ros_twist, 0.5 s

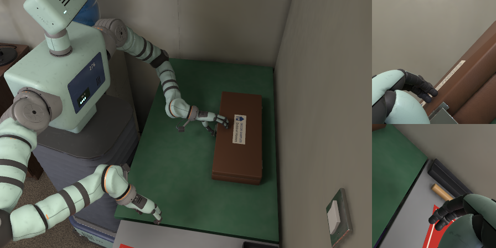R 413 -259 122, 0 0 -100, 100 -3 0, 44, tips 13 11 104, 18 68 105, 3 68 105. L 502 226 50, 59 12 -80, -78 -16 -60, 59, tips 12 -4 104, 18 -75 105, 3 -75 105. Base. Camera 689 -607 1025, -25 62 -75, 93 36 -2

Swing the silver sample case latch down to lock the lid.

right_twist: {linear: {x: -0.002, y: -0.001, z: 0.000}, angular: {x: 0.00, y: 0.00, z: 0.00}}
right_gripper: {position: 0.044}
right_thumb: {thumb_x: 0.000, thumb_y: 0.000, thumb_z: 0.000}
right_index: {index_x: 0.000, index_y: 0.000, index_z: 0.000}
right_middle: {middle_x: 0.000, middle_y: 0.000, middle_z: 0.000}
left_twist: {linear: {x: 0.028, y: 0.006, z: -0.007}, angular: {x: 0.00, y: 0.00, z: 0.00}}
left_gripper: {position: 0.061}
left_thumb: {thumb_x: 0.002, thumb_y: 0.000, thumb_z: 0.000}
left_index: {index_x: 0.000, index_y: 0.000, index_z: 0.000}
left_middle: {middle_x: 0.000, middle_y: 0.000, middle_z: 0.000}
cmd_vel: {linear: {x: 0.000, y: 0.000}, angular: {z: 0.000}}
